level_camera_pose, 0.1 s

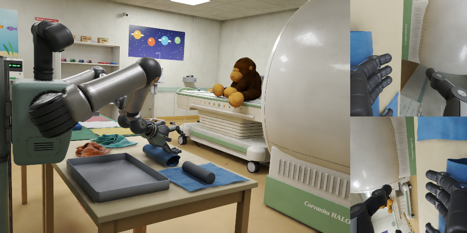R 35 330 1416, 78 39 49, -33 92 -20, 60, tips 0 -39 145, 23 38 146, 0 38 147, -23 38 146. L -38 332 1536, 77 40 49, 34 -92 21, 60, tips 0 40 145, 23 -38 147, 0 -38 147, -23 -38 147. Base. Camera 1233, 1 15 99, 100 -5 0
R509583604578539549467592480060t500500500i500500500m500500500r500500500 L490583634577540549534408521060t500500500i500500500m500500500r500500500 B500500500

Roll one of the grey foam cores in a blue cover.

R509582604578539549467592480065t500496500i500503500m500503500r500503500 L490583634577540549534408521067t500503500i500496500m500494500r500493500
